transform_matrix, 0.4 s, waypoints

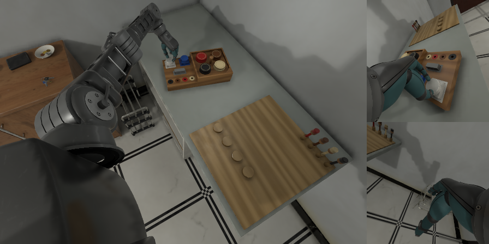R 368 -464 928, 0 0 -100, 100 0 0, 96, tips 15 -12 123, 21 106 124, 4 106 125, -13 107 122. L 335 763 842, 0 0 -100, -65 76 0, 14, tips 12 -25 124, 18 -65 124, 7 -44 69, -10 -42 62. Base. Head 72 64. Camera 179 59 1501, 14 42 -90, 95 -31 0
right matrix: -0.001 1.000 0.000 0.368 1.000 0.001 0.001 -0.464 0.001 0.000 -1.000 0.928; gripper: 0.096; thumb: 0.015 -0.012 0.123; index: 0.021 0.106 0.124; middle: 0.004 0.106 0.125; ring: -0.013 0.107 0.122
left matrix: -0.762 -0.647 0.003 0.335 -0.647 0.762 0.004 0.763 -0.005 0.001 -1.000 0.842; gripper: 0.014; thumb: 0.012 -0.025 0.124; index: 0.018 -0.065 0.124; middle: 0.007 -0.044 0.069; ring: -0.010 -0.042 0.062
base: 0.000 0.000 0.000
head: 1.255 1.117

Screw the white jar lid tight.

right matrix: -0.001 1.000 0.000 0.367 1.000 0.001 0.000 -0.465 0.000 0.000 -1.000 0.928
left matrix: -0.763 -0.646 0.001 0.333 -0.646 0.763 0.003 0.761 -0.003 0.001 -1.000 0.839; gripper: 0.000; thumb: 0.005 -0.042 0.122; index: 0.026 -0.050 0.121; ring: -0.010 -0.042 0.061
head: 1.253 1.117
